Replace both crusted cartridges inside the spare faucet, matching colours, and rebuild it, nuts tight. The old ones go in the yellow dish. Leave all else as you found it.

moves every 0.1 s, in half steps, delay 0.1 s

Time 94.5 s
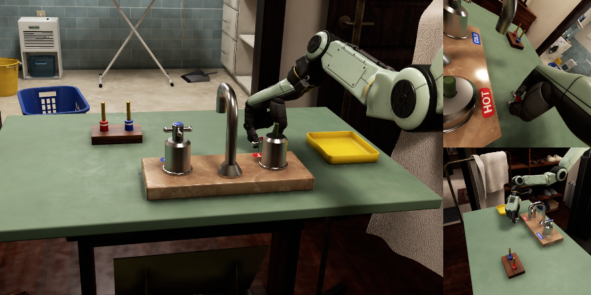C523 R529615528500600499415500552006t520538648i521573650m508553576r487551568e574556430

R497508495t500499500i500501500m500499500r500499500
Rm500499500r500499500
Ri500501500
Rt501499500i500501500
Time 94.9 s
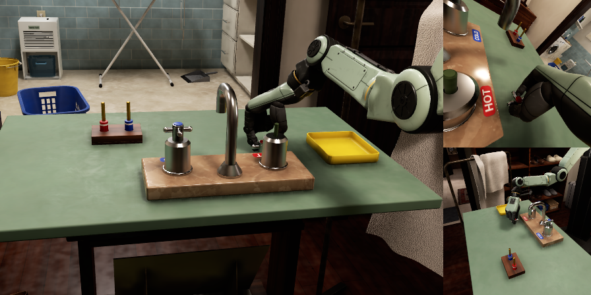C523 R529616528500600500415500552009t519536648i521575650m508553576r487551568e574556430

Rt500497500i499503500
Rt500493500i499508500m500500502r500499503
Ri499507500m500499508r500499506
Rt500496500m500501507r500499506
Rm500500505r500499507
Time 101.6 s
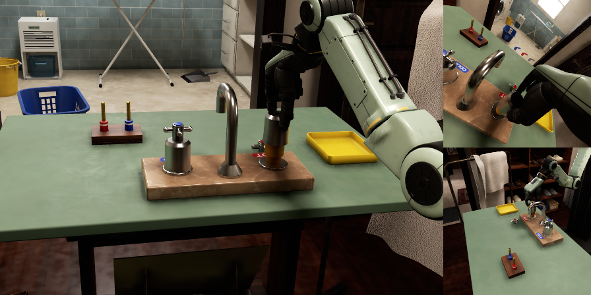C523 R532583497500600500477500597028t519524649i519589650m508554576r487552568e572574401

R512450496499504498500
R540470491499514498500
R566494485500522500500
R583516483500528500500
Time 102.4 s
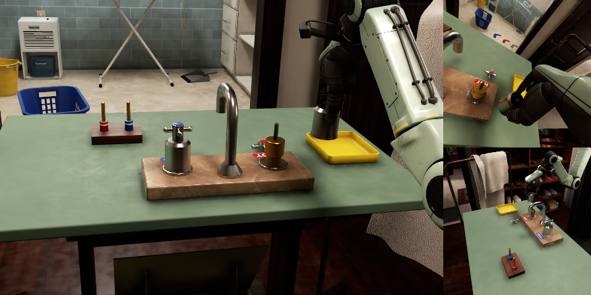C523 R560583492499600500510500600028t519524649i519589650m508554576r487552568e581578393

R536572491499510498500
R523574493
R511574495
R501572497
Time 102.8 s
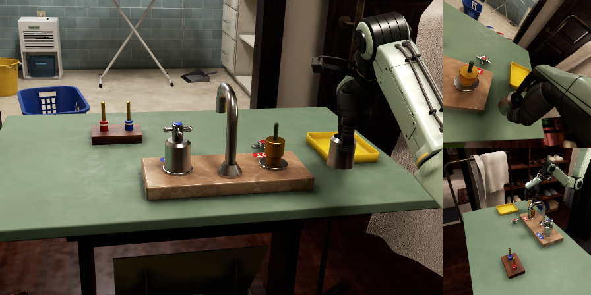C523 R567599490500600500514500599028t519524649i519589650m508554576r487552568e586581383

R497558499
R497536499
R497518499t500508499i501492499
R495510498t500501500i500499500
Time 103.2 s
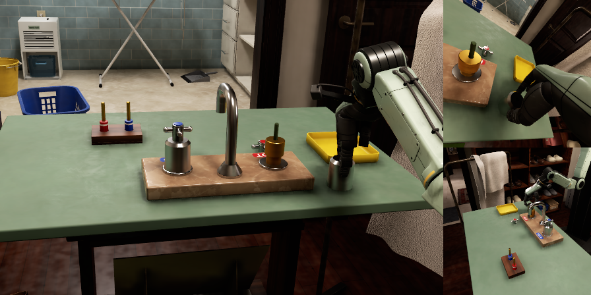C523 R567608490500600500514500599029t519524649i519589650m508554576r487552568e587582380

Rt500499500i500501500
hold
R496502500t500499500i500501500
Rt500499500
Rt500495500i500505500m500500501r500500501
Rt500491500i500508500m500499506r500498505
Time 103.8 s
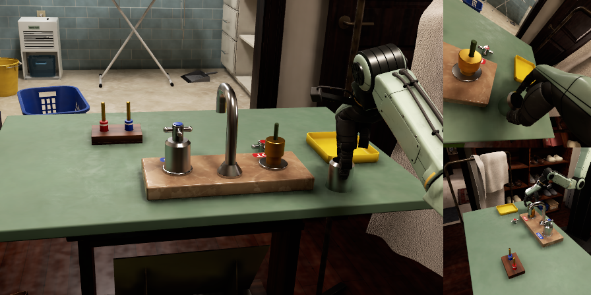C523 R567608490500600500514500599032t519521649i519592650m508554576r487552568e588582380

Rt500493500i500506500m500500507r500499506
Rm500500507r500499506
Rm500500507r500499506
R495490498m499499506r500498505
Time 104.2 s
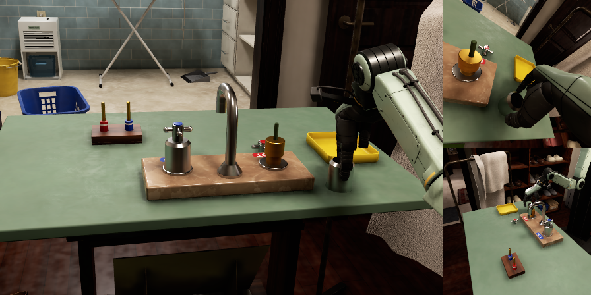C523 R567608490500600500514500599043t519514649i519598650m508553584r487551574e587582380

R495464498r500498504
R483448502499502498500t500504500i500496500m500500502
R461448506499506498500t500505500i500495500
R436452511499512498500t500505500i500495500m500500501r500500501
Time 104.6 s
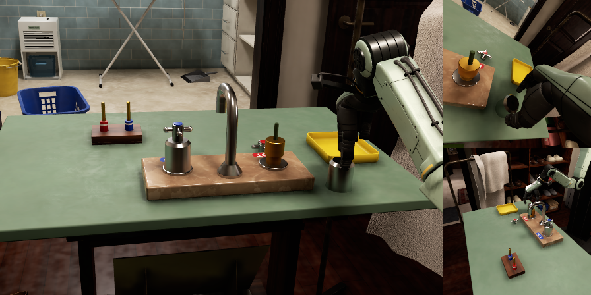C523 R565599490500600500516500599040t519515649i519596650m508552589r487548579e584581385

R419460516499516498500t500504500i500496500
R412464517498518501500
R410464517498518501500t501507499i501492499m500500497r500500498
R412462517500518500500t500501500i500499500m500501500r499500500
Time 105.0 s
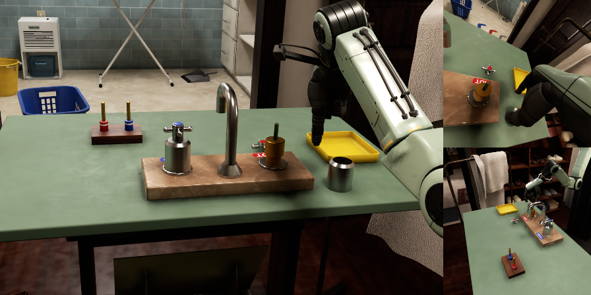C523 R548589494500600500528500596033t519520649i519592650m508552589r487548580e572576397

R412462517500518500500i500501500m500500501r500500501
R430474512500514500500m500500502r500500501
R467490505t500499500
hold
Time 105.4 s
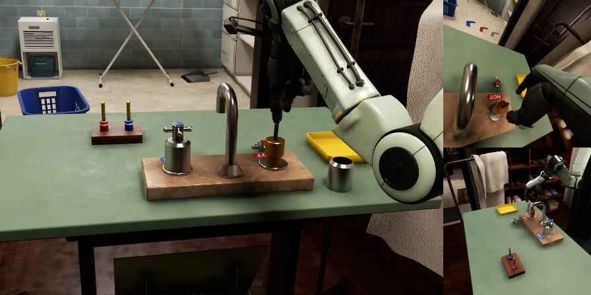C523 R532581497500600500539500592032t519521649i520591650m508552590r487548580e562569404

R500504500
R497504499
hold
hold
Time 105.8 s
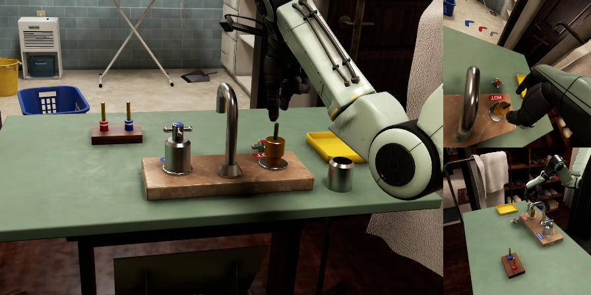C523 R532581497500600500539500592032t519521649i520591650m508552590r487548580e562570404

R496506500
hold
hold
hold
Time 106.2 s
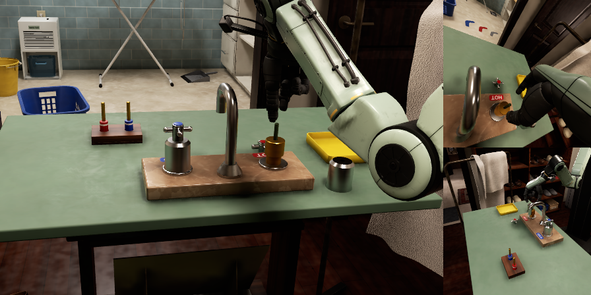C523 R532582497500600500539500592032t519521649i520591650m508552590r487548580e562570403

R496526500
R497546499
R497554499
R496552500t500502500i500499500
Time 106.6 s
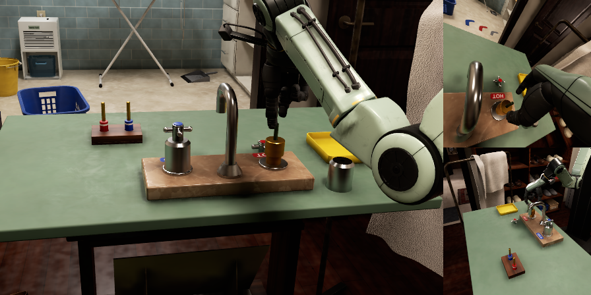C523 R532588497500600500539500592032t519521649i520591650m508552590r487548580e564571401

R495554498
R495550498t501507499i501494499m500500499r500500499
R497536499t500501500i500499500m500501500r501500500
R497518499t500503500i500497500m500500501r500500501
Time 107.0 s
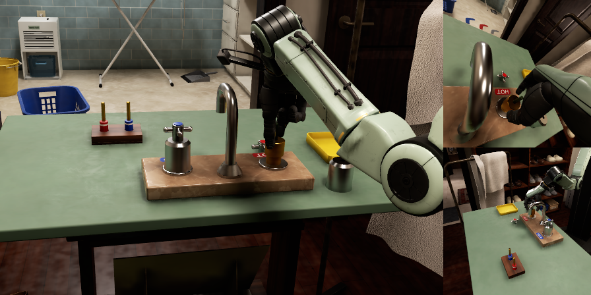C523 R532598497500600500539500592026t520525648i520588649m508552589r487548579e566573398

R496508500t499503501i499497501m500500501r500500501
R496506500t500504500
Rt500504500i500496500
Rt500505500i501494500
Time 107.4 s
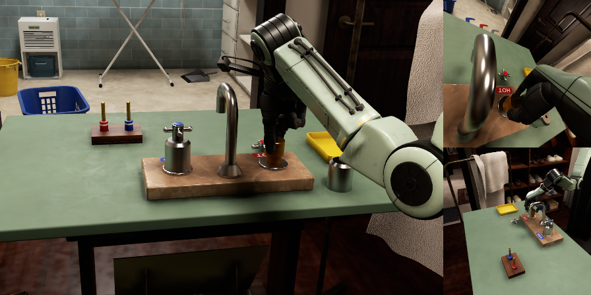C523 R532599497500600500539500592022t519528649i520586650m508552590r487548580e566573398

Rt500500499i500497500
Rt501508498i501491498m500500498r500500498
Rt501515496i502484496m500500496r500500496
Rt502520496i503480495
Rm500500496r500500496
Rt501521495i503480495m500500496r500500497
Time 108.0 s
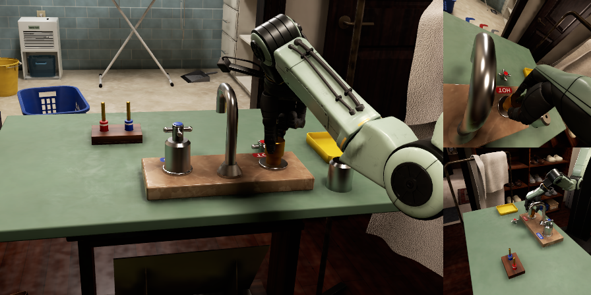C523 R532600497500600500539500592019t520530648i520583650m508552586r487548577e566573398

R496502500499494498500t501523494i503477494m500500496r500500497
R496502500499466498500t502526492i504474492m500500496r500500497
R496504500500438500500t502524493i504476493m500500496r500501497
R497502499500428500500t502521494i503479494m500500496r500501497
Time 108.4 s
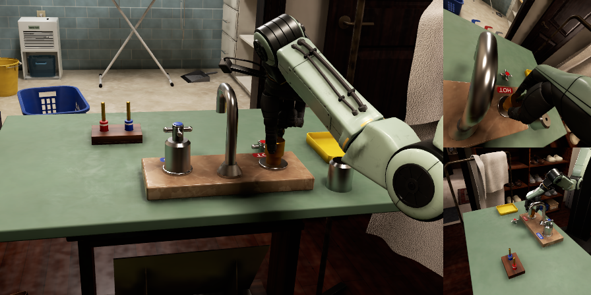C523 R532600497500600500522500598018t519530648i520583650m508553581r487548572e570575396

R497502499500428500500t502523494i503477494m500500497r500501497
R496504500498428501500t502526492i504473491m500501497r500501497
R496504500498428501500
R497504499500430500500t503527492m500501498r500501498
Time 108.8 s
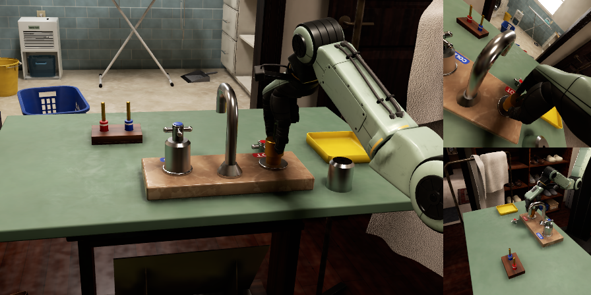C523 R532600497501600500466501594019t519530648i520583650m508553577r487550569e577577396

R497502499500436500500r499502499
R497502499498462501500
hold
Rt503523494i504477494
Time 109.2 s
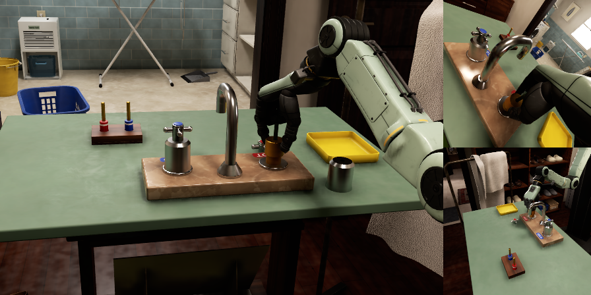C523 R532599497500600500434500575019t519530648i520583650m508554576r486552567e579576399

R495502498500500500500t502515496i502484496m500500499r500500499
Rt501509498i501491498
R496504497500502500500t500503500i500497500m500501500r501500500
R496504497500504500500t500501500i500500499m500500501r500500501
R496504497499506498500t501500500i500500499
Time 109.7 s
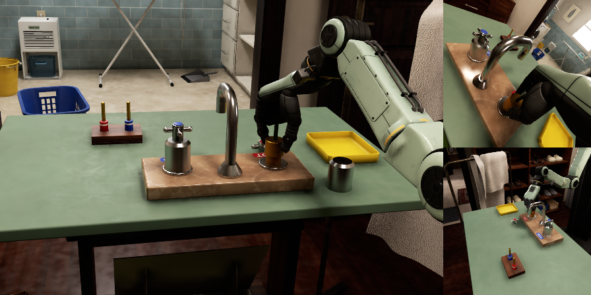C523 R532599497500600500435500576021t519529649i520584650m508554575r486552567e579576399

R496504500499510498500t501500500i500500499
R496504500500530500500t500499500
R498504505496546497500t500497500i500503501
R503508532487532491500t500492500i500508501m500499504r500498504
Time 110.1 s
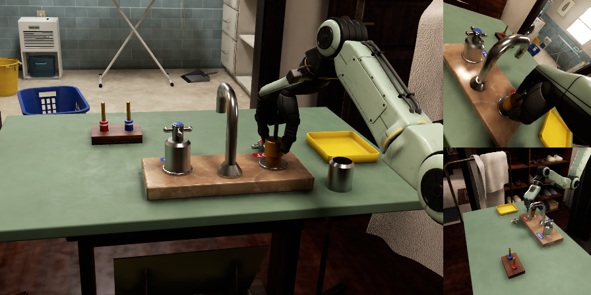C523 R532600497500600499449500586023t519528649i520585649m508554576r486552568e577576397

R505512555475510486500t500492500m500498508r500499506
R499512561471504486500t500495500i500503500m500498509r500499506
R486512554471504487500t500502499m500500507r501499506
R472508538479504490500t503507500m500501506r501498505
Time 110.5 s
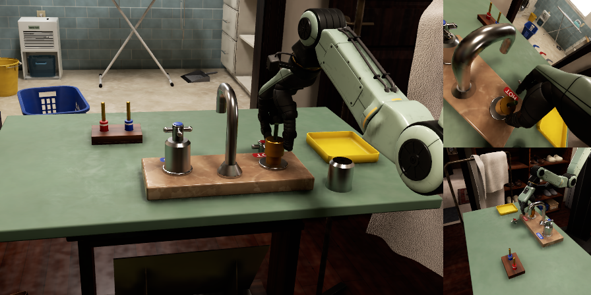C523 R533602507509598480459522589041t516512649i520592650m508552584r486551574e570565416

R460504522488504493500t506509500r501498505
R453502501494504496500t508508500r500499503
R454502483499504498500t510504500m500500501
R465506466500506500500t513499501
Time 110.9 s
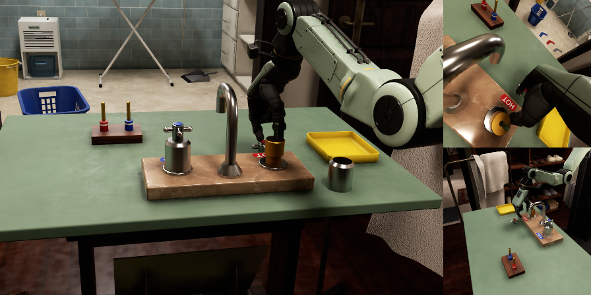C523 R527602511512595471463531587026t513527647i520592650m508553589r487548579e564559422

R481508456500506500500t510494501
R502506454500506500500t505491502
R521506461500506500500t500490501
R533504477500504500500t496492501
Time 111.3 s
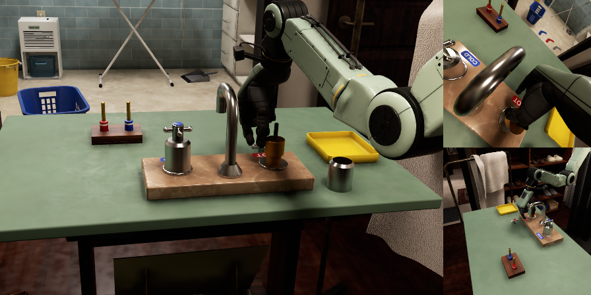C523 R524602502510595471467531589028t528524648i520592650m508553589r487548579e565564416

R540504491499504498500t495494501
R538504510499504498500t493497500
R531504527t492501500
R517504539500504500500t491505499
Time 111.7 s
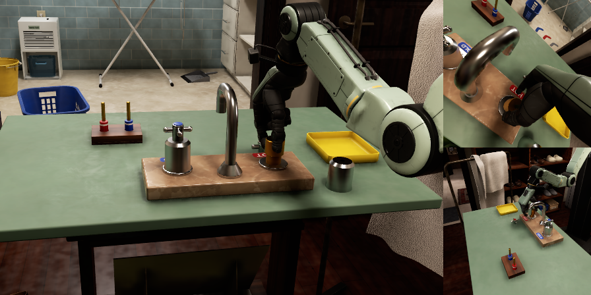C523 R532602502510595471470531590041t525512649i520592650m508553589r487548579e569566415

R502502544500504500500t494509499
R480502541500504500500t498512499
R465502528500504500500t502512500
R456502511502504499500t506510500
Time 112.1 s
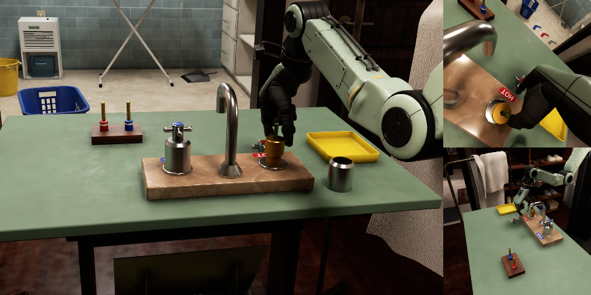C523 R533602510509595470473531591035t512518648i520592650m508553589r487548579e567561421

R454502492502504499500t507506500
R462504472500506500500t508500501
R476504461500506500500t508495501
R496506455500504500500t506491502
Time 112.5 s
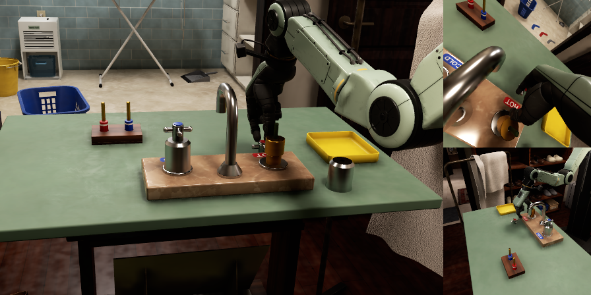C523 R525602508507595470477531592021t519532647i520592650m508553589r487548579e563561419

R516506456500504500500t502487502
R531506469499504498500t497486502
R541504484499504498500t494489501
R543504506500504500500t492493500
